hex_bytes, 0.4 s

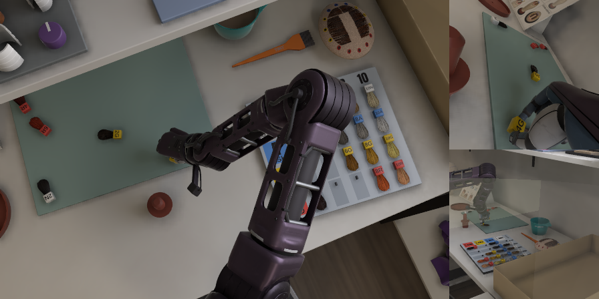R -115 1098 246, 0 100 0, -91 0 41, 7, tips 13 25 104, 14 52 105, 6 37 54, -8 34 49, -18 33 44. Base. Camera 1130, 0 97 23, 100 0 0

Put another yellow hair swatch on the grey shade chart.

62B6EC6707FA8059F3FFF800800800800800800800800800800800800800800800800800800
